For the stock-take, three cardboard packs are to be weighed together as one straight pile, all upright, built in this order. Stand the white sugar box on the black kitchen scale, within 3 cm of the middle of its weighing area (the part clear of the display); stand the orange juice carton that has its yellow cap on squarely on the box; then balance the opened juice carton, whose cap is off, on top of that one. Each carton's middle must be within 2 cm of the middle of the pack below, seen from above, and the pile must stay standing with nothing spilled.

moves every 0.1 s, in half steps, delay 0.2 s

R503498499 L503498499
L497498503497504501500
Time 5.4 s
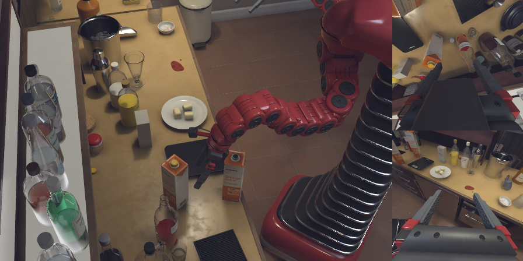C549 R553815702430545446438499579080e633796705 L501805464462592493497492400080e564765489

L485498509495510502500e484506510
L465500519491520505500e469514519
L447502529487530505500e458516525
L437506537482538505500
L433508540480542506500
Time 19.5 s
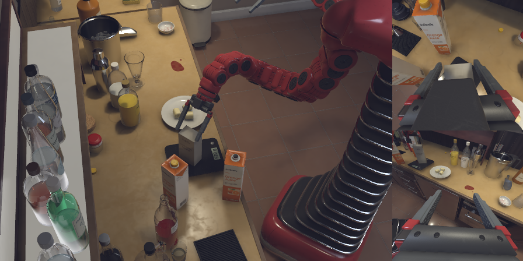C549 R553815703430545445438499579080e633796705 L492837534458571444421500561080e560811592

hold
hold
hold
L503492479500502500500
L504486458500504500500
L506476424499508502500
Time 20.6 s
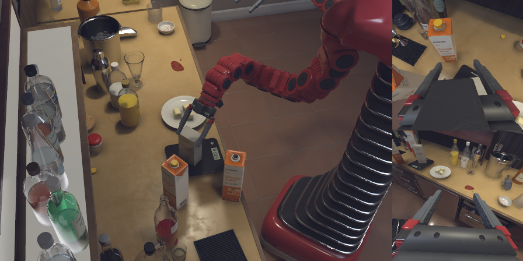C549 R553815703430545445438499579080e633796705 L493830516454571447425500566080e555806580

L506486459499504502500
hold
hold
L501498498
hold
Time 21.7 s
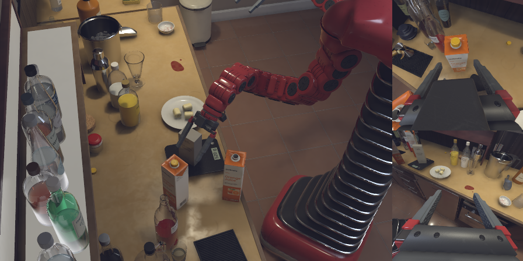C549 R553815703430545445438499579080e633796705 L492829503451570448427500569080e552806571

L466548458
L463554457
L463556457
L465554460
L470544464
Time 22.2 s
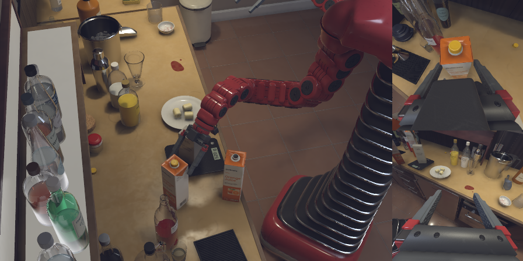C549 R553815703430546445438499579080e633796705 L484839494451569447427501568080e551812562

L478536472
L485526480
hold
L498504495
hold
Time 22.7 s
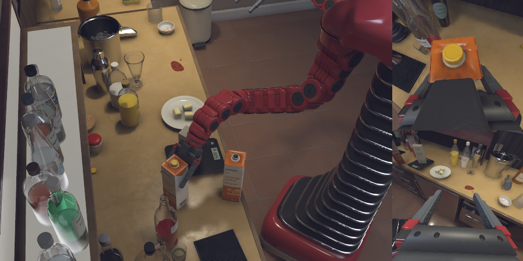C549 R553815703430546445438499579080e633796705 L479847489451569447427500569080e549816554

L503498499500500500492
hold
hold
L503498499500500500492
hold
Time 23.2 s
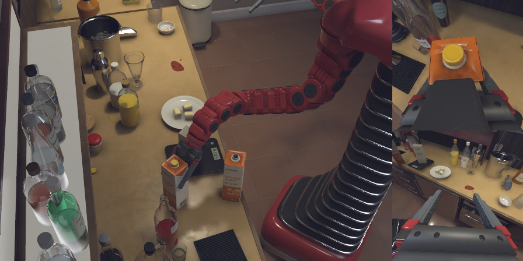C549 R553815703430546445438499579080e633796705 L479847488451569447427500569072e549816554

L502498501500502500492
hold
hold
hold
L502498501500500500492
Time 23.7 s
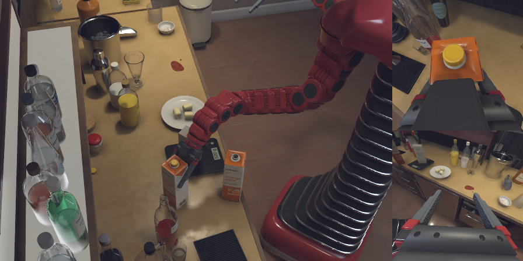C549 R553815703430546445438499579080e633796705 L479847488450569448428500569066e549816554

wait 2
L502486501
L502472501
L500452500
L502436496
L505430498
L506440501e487466505
L502458501
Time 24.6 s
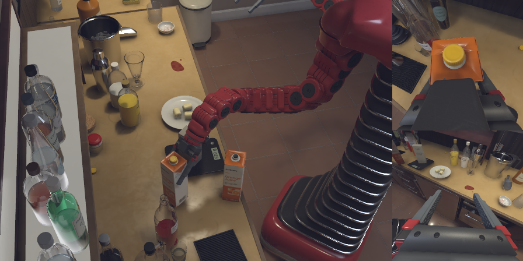C549 R553815702430546445438499579080e633796705 L479840489451570448428501569065e547811554

L502478501
hold
L504490500
hold
hold
